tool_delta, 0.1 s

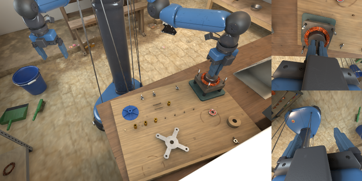R -414 454 586, 0 100 0, -100 0 -3, 94. L 314 508 483, 0 100 0, -96 0 -29, 11. Base. Camera 635, -5 79 62, 100 6 0

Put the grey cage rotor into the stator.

R500500500 L500500513500500500494 B500500500
